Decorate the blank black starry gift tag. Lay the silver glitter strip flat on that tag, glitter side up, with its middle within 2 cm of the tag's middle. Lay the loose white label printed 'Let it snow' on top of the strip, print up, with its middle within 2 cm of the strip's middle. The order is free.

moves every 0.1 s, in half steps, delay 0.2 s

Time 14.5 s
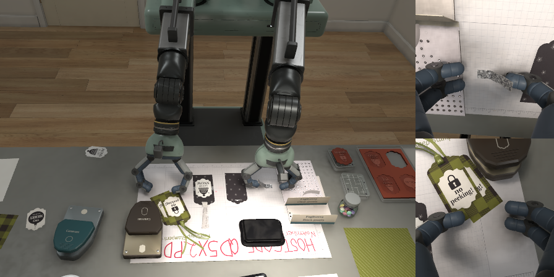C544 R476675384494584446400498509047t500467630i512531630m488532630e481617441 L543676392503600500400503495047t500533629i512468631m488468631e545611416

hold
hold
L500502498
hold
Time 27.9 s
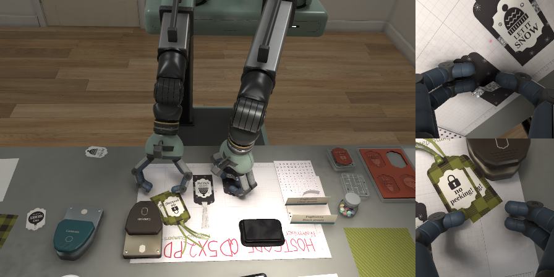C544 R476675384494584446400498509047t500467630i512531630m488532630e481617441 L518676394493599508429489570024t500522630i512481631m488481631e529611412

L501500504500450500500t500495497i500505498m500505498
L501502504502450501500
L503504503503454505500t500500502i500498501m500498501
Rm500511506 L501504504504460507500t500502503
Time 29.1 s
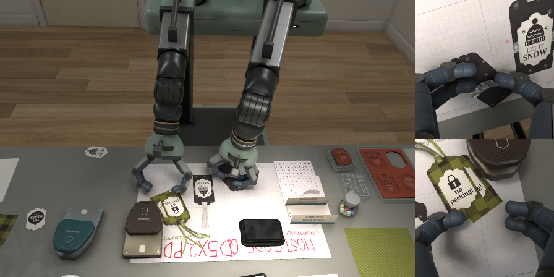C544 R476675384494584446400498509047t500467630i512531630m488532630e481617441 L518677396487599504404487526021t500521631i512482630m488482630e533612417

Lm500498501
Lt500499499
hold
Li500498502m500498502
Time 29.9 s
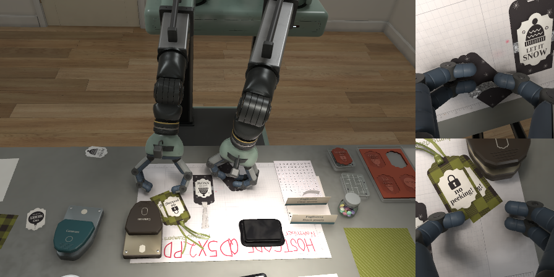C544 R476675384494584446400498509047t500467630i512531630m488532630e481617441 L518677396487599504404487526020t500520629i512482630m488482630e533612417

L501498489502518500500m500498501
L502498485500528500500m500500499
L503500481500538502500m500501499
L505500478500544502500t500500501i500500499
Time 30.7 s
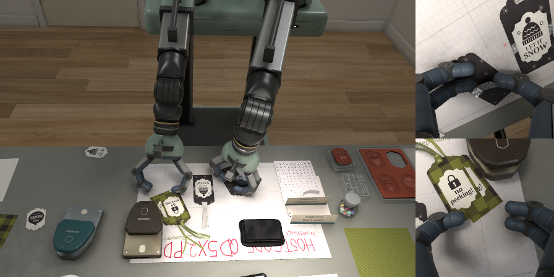C544 R476675384494584446400498509047t500467630i512531630m488532630e481617441 L519676392488599507414486550022t500520630i512480631m488481631e533611411

L502502485500534500500
L501506489
L501508494
Rm500511505 L501510498500504500500
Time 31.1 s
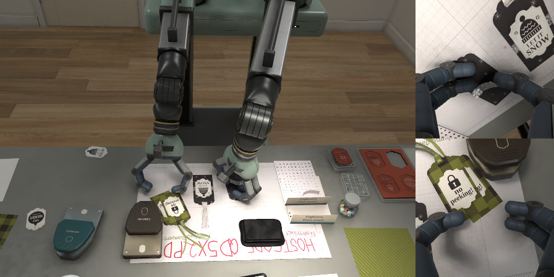C544 R476675384494584446400498509047t500467630i512531630m488532630e481617441 L520676389490599510428486568021t500520630i512481631m488481631e532611407

L500510498t500500499
hold
Li500499501
R498520500
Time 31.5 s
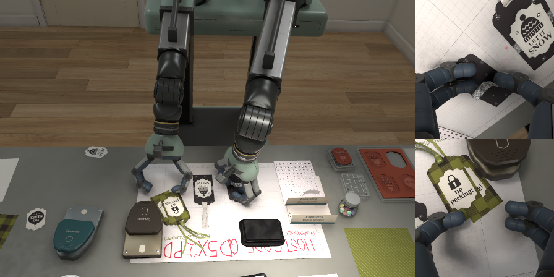C544 R476675384494584446400498509048t500467630i512531630m488532630e481617441 L520677389491599510431487572020t500520630i512482630m488482630e532612406

Li500498502m500498502
Rm500510506
Lt500502500i500495502m500495502
L498508500t500513502i500484502m500484502
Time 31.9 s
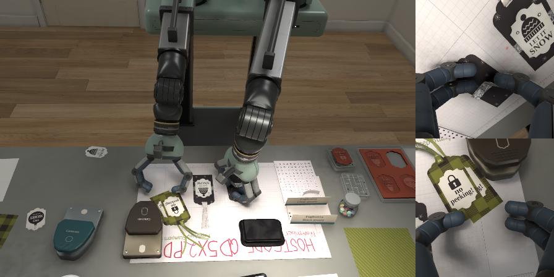C544 R476675384494584446400498509048t500467630i512531630m488532630e481617441 L520677389491599510432487572020t500520629i512483629m488483629e532612406

L496510501t500515502i500482502m500482502
L497510503t500514501i500482502m500482502
L495512505t500509500i500487502m500487502
L493512506
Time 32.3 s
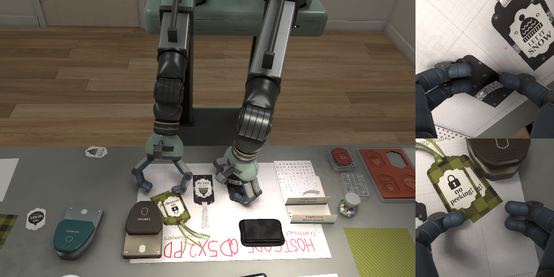C544 R476675384494584446400498509047t500467630i512531630m488532630e481617441 L520677389491599509432487572038t500530631i512474630m488474630e532612406

L493512506t500501500
L493510506t500498499i500495503
L493510506t500496498i500497503m500497503
L493512506t500496498i500499503m500499503
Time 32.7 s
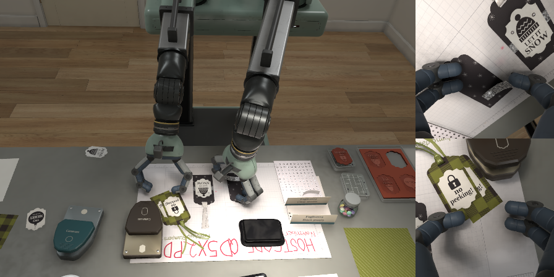C544 R476675384494584446400498508047t500467630i512531630m488532630e481617441 L519676390492599509431488572056t500538631i512465629m488465629e531612407

Rm500510507 L493512506t500496499i500501503m500501503
L493512506i500503503m500503503
Lt500497501i500504502m500504502
Li500504502m500504502
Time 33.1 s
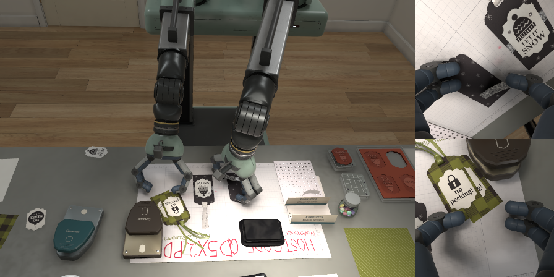C544 R476675384494584446400498509047t500467630i512531630m488532630e481617441 L519676390492599508431488572053t500534629i512463630m488464630e530611408

Lt500498502i500504502m500503502
Lm500502502
hold
L498510500t500500501m500500502
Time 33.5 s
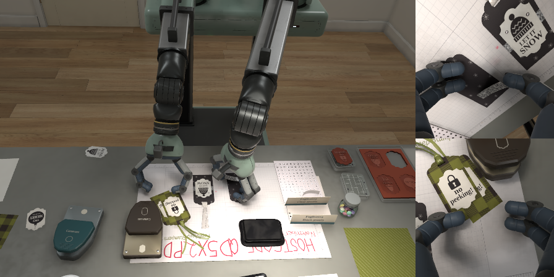C544 R476675384494584446400498509047t500467630i512531630m488532630e481617441 L518676391492599509431488572044t500531630i512469631m488469631e530611409

Lm500500501
Lt500501500i500499501m500499501
Li500498501m500498501
Rm500511507
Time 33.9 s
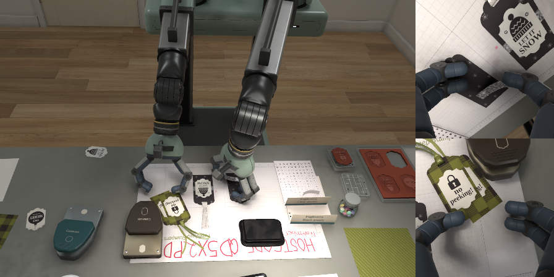C544 R476675384494584446400498509047t500467630i512531630m488532630e481617441 L518676391492599509432488572041t500530631i512472631m488472631e530612408

Li500497501
Lm500497501
hold
Rm500511506
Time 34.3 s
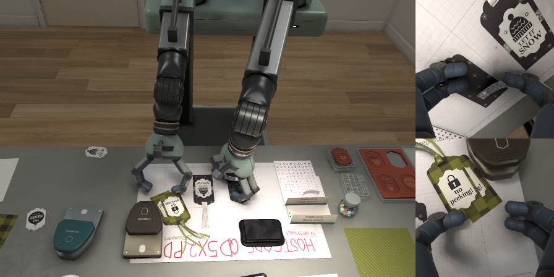C544 R476675384494584446400498509047t500467630i512531630m488532630e481617441 L518676391491599509432487572042t500531631i512472631m488472631e530612408

R499516502t500498505i500510513m500525516 L500510498t500493499i500509501m500509501
R499506506t500487514i500520516m500534517 L501512498t500491499i500512501m500512501
R499494515497498495500t500473514i500531512m500546512 L503514495t500488499i500512500m500512500
R499488523495492495500t500464510i500528506m500550505 L504514493t500491499i500505500m500505500
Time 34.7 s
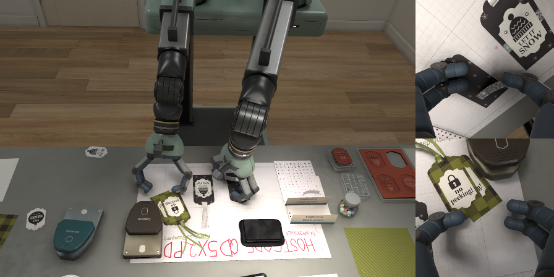C544 R476674385493584446400498509052t500465633i512538638m488532635e481617441 L518676391491599509432487572035t500528631i512475631m488475631e530612408

R500484533490486494500t500473503 L504514493t500504499i500501500m500501500
R506480540486482493500t500485499i500509500m500529492 L502512493t500503498i500501500m500501500
R513470544483478496500t500495499i500505499m500501499 L505510495t500499498i500503501m500503501
R515478546481478498500m500493502 L507510494t500495498i500503501m500503501
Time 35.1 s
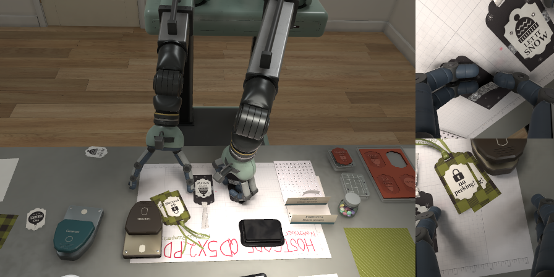C544 R477671388496582443400499505126t500428646i512570647m488580645e480615446 L519677390491599510432487572019t500522630i512485628m488485628e531612408

R517486543481478498500t500499500m500492503 L507510494t500495499
R520494540481478498500 L505510497t500496499
R524496537484480500500 Lt500498502i500494503m500495503
R528496532492482500500m500499500 Li500493504m500493504
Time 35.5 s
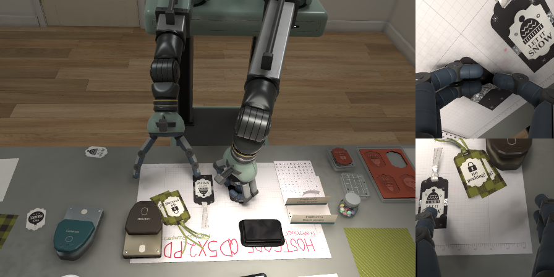C544 R479668395504577436400500494126t500425646i512574647m488576646e478613457 L520677389491599510432487572011t500518628i512490628m488490628e531613407

R534496529500482502500m500499500 Lt500499502i500492504m500492504
R543496524509484502500 Li500492505m500492505
R550500521513484501500 Lt500500501i500492505m500492505
R560500516511488501500 Li500491505m500492505
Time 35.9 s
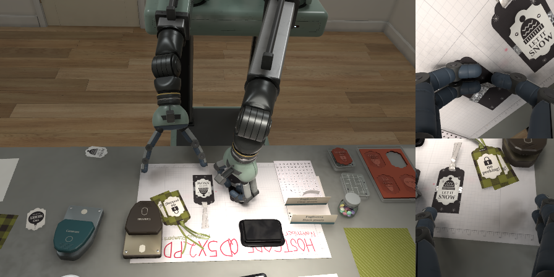C544 R484667401511573433402499482126t500425646i512574647m488574647e478614465 L520677389491599509432487572011t500516630i512488628m488488628e531613407

R568502510509490502500 L502512500i500491505m500491505
R573504505503496503500 Li500492505
R574506500499502504500 Li500492506m500492506
R569508495491508506500
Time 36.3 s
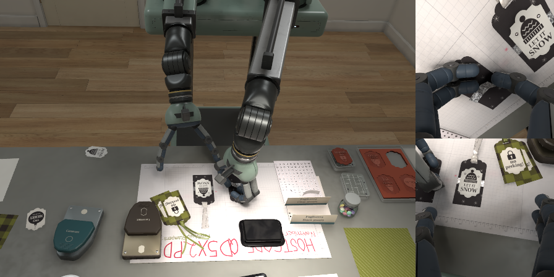C544 R494667404515577438403499476126t500425646i512574647m488574646e483612465 L520677388491599509432487572014t500517630i512485629m488485629e532612406

R558508492485512508500 Lt500500499m500492506
R547506489481514507500
R534506488479514505500 Li500493505m500493505
R526506487478512503500
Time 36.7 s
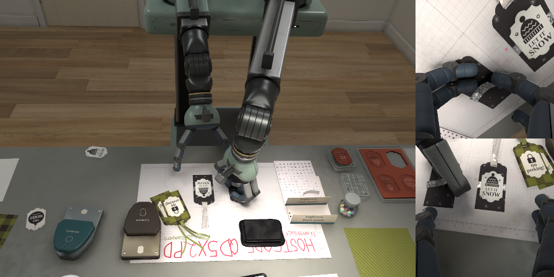C544 R504668403509574434402494480126t500425646i512574647m488574646e494614466 L520677388491599509432487572015t500517630i512484630m488484630e532612406

R520506489476512502500
R516504490474510502500
R513504493475508500500
R511504493480508501500
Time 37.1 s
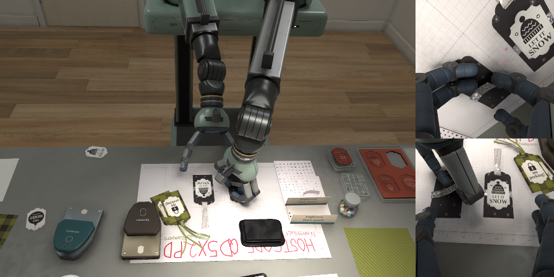C544 R508669401502566425401490488126t500425646i512574647m488574646e500618469 L520677388491599509432488572015t500517629i512484630m488484630e532612406

R508502492485508499500
R508502492490508500500 Li500494505
R506500492494506501500
R502500493
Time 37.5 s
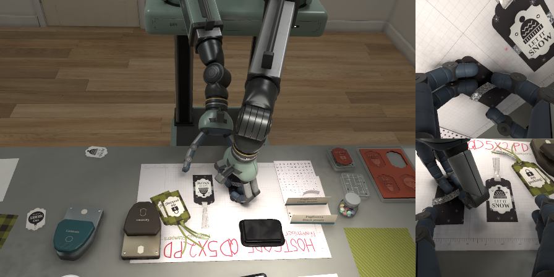C544 R509669400499557418401489494126t500425646i512574647m488574646e504623471 L520677388491599509432488572015t500517629i512484630m488484630e532612406

hold
Lm500494506
Li500494506
hold
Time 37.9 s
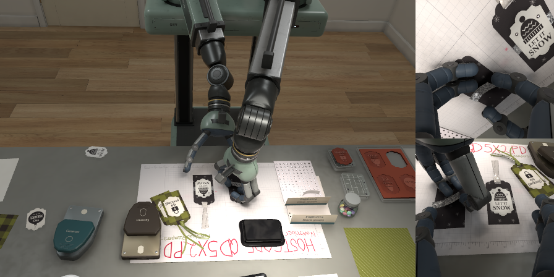C544 R510669399497555417401488496126t500425646i512574647m488574646e505624471 L520677388491599509432488572015t500517629i512484630m488484630e532612406

Lt500501500m500493505
hold
Li500493504
R501504498 Lm500493504
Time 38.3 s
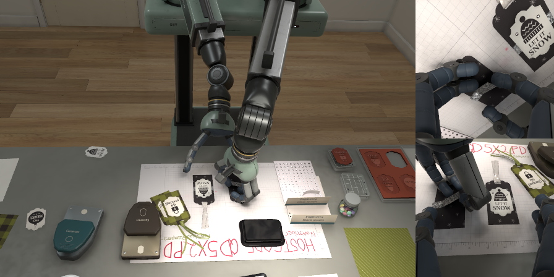C544 R510669399497555417401488496126t500425646i512574647m488574646e505624471 L520676388491599509432488572015t500517630i512485631m488485631e532612406

hold
hold
Lt500499500
Li500493504m500493504
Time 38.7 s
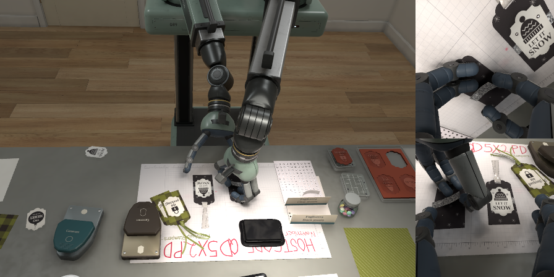C544 R510670399497555417401488496126t500425646i512574647m488574646e505625471 L520677388491599509432488572015t500517630i512485631m488485631e532612406

R500500498
hold
R500498492
R498496484 Li500493504m500493504
R498496474
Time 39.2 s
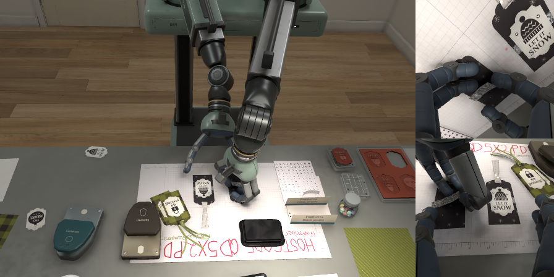C544 R510670399497555417401488496126t500425646i512574647m488574646e505625471 L520677388491599509432488572015t500517629i512484631m488484631e532612406

R496498468
R497504470
R499510478 Li500493504
R499514488 Lm500493504
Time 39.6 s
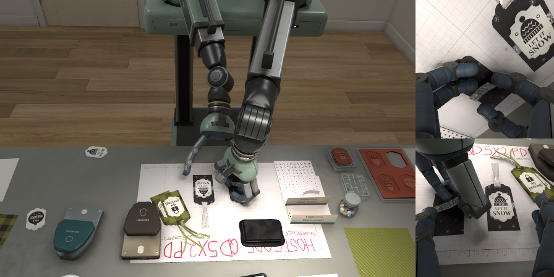C544 R510669396497555417401488496126t500425646i512574647m488574646e505625468 L520677388491599509432488572015t500517629i512484631m488484631e532612406

R501516494
R501516496
R501516498
hold
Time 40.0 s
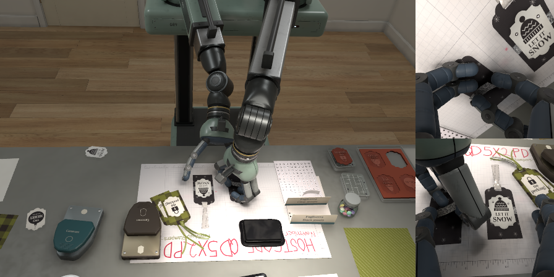C544 R509671393497555417401488496126t500425646i512574647m488574646e505626466 L520677388491599509432488572015t500517629i512484631m488484631e532612406

R500512498
hold
Li500494503m500494503
hold
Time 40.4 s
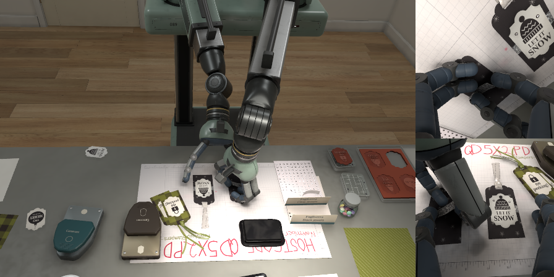C544 R509672393498555417401490496126t500425646i512574647m488574646e505627466 L520677388491599509432488572015t500516630i512484631m488484631e532612406

hold
L500510500m500494504
L498504500
L494502499i500495504
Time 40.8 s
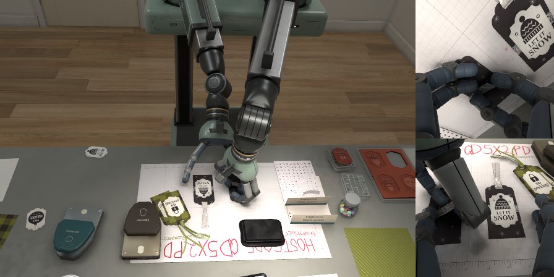C544 R509672393498555416400491496126t500425646i512574647m488574646e505627466 L520677388491599509432488572015t500516629i512484630m488484630e532612406

L487502499m500495504
L481502498
L477502497i500497502m500497502
L477496497i500499502m500499502
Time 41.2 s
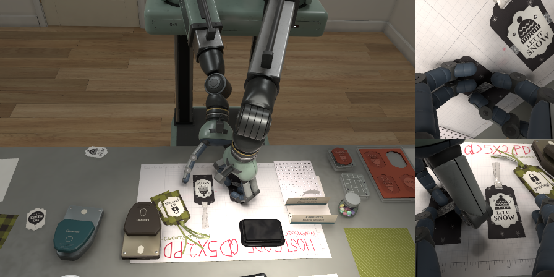C544 R509672393498555417400491496126t500425646i512574647m488574646e505627466 L519676389491599509431487572017t500516629i512482632m488482632e531612406

L481488497i500500501m500500501
L487474497i500501500m500501500
L495464495i500503498m500503498
L499470496i500504497m500504497
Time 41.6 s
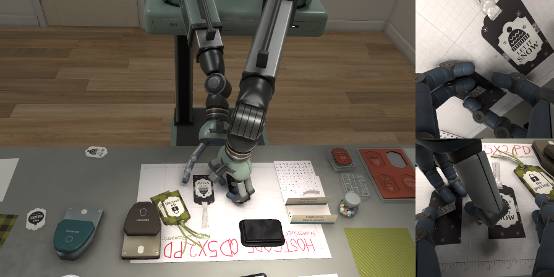C544 R509672393499555417400491496126t500425645i512574647m488574646e504627466 L516675388491599510432487572019t500517630i512480634m488480634e528611406

hold
hold
hold
hold
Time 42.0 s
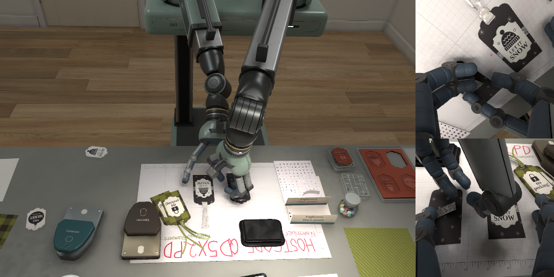C544 R509672393499555417400491496126t500425645i512574647m488574646e504627466 L515671388491599510431487572016t500517630i512483631m488483631e528607405

hold
R501500498 L499488496498500500500
R502494500 L501472494498498500500
R500486500 L506440492496496499500
R497480503t500501500 L517410494493492498500
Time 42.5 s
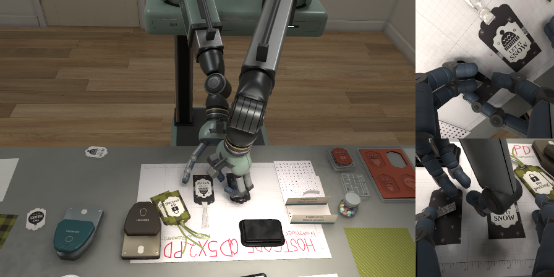C544 R509672393498555417400491496126t500425645i512574647m488574646e504627466 L515671388491599510431487572015t500517630i512484631m488484631e528607405

R493476506 L533394498487484497500
R492478510 L548392503481478497500
R494484508t500499500 L561412506475472498500
L568430508470470497500
